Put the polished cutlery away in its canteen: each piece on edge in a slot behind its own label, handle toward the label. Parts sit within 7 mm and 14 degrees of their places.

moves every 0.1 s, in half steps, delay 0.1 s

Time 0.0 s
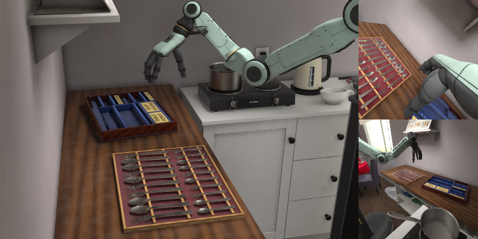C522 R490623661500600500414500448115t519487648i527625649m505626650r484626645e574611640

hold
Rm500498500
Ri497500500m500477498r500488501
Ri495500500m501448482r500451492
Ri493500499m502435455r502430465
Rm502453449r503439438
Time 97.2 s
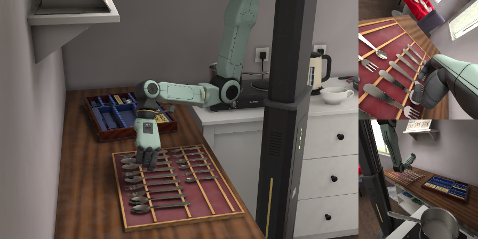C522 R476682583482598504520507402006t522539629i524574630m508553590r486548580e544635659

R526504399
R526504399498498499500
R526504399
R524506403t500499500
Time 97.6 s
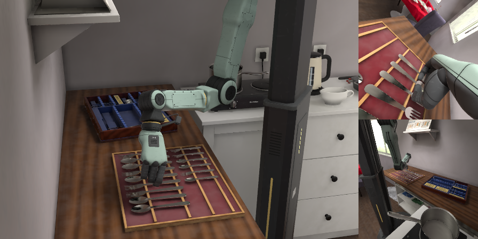C522 R482683561482598504521507403006t522539629i524574630m508553590r486548580e539633649

R520516421
R513522444499498502500
R507524472
R502520492
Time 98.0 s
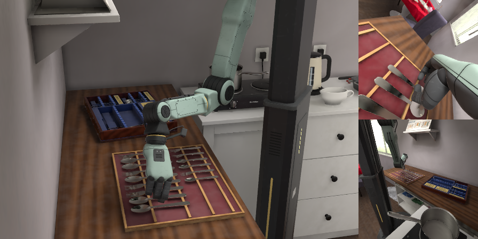C522 R485686548482598504522508403006t522538629i524574630m508553590r486548580e537631642

R499514502
hold
hold
hold
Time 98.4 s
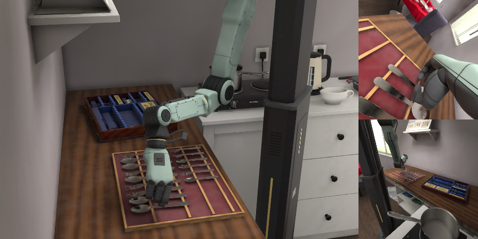C522 R485689548482598503522507403006t522538629i524574630m508553590r486548580e537630642

R499516502498502499500
R500530504496502498500t500501500i500499500
R500530504t500502499i500498499m500500499r500500499
R499522502t500501500i500499500m500499500r501500500
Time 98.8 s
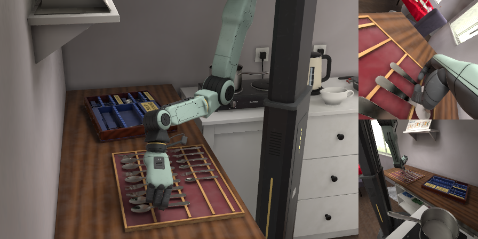C522 R485694548482598502521506402005t522539628i524574630m508553590r486548580e537631643

R500516500
R500512500t500503499i500498499m500500498r500500498
Rt501504499i501497499m500499496r500500496
Rt500500501i500500501m500501500r500500501
